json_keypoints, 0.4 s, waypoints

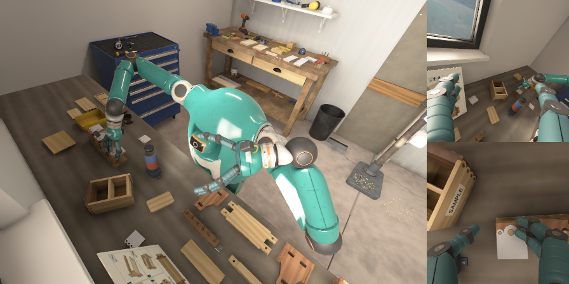R 402 -344 935, 33 6 -94, -1 -100 -6, 62, tips 0 -41 146, 12 39 147, -12 37 146. L 351 186 1292, 61 -74 -29, -66 -68 33, 126, tips 0 75 145, 12 -74 147, -12 -74 147. Base. Camera 593 401 1673, -57 -44 -69, -67 73 9
{"right": {"points": [361.7, -350.5, 1047.5, 402.0, -302.9, 937.2, 401.4, -384.5, 932.0], "thumb": [0.0, -40.7, 145.8], "index": [11.5, 39.5, 146.6], "middle": [-11.5, 36.8, 145.8]}, "left": {"points": [277.4, 274.6, 1326.3, 302.5, 136.8, 1315.5, 398.9, 235.6, 1267.6], "thumb": [0.0, 75.1, 145.4], "index": [11.5, -74.1, 146.5], "middle": [-11.5, -74.1, 146.5]}, "base": [0.0, 0.0, 0.000]}

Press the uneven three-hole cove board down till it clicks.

{"right": {"points": [378.9, -298.8, 1067.5, 418.5, -243.8, 959.0, 417.8, -331.8, 950.2], "thumb": [0.0, -42.7, 145.7], "index": [11.5, 41.9, 147.1], "middle": [-11.5, 43.5, 147.7]}, "left": {"points": [279.7, 273.6, 1326.8, 304.4, 135.7, 1315.8, 401.1, 234.2, 1268.1]}, "base": [-0.5, 0.1, 0.000]}
